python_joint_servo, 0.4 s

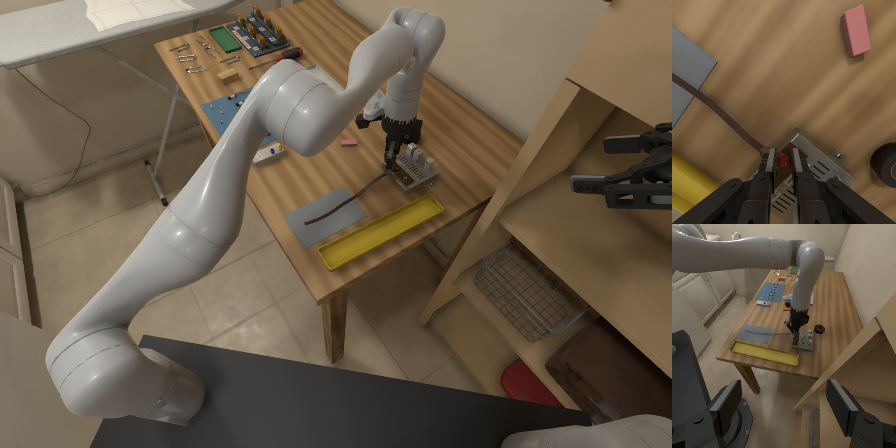R joints 21 -24 37 117 -36 64 81, 369 -267 362, 50 60 -62, 79 -61 5, 85. L joints 35 63 16 33 -15 85 71, 649 -26 57, 0 0 -100, 99 -13 0, 16. Camera 14 11 674, 56 9 -83, 16 -99 0
right.servo_j([0.361, -0.416, 0.641, 2.041, -0.636, 1.109, 1.420])
right.gripper.move(0.085)
left.servo_j([0.614, 1.098, 0.288, 0.581, -0.258, 1.480, 1.246])
left.gripper.move(0.016)

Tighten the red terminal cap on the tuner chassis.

left.servo_j([0.621, 1.090, 0.310, 0.599, -0.278, 1.474, 1.061])
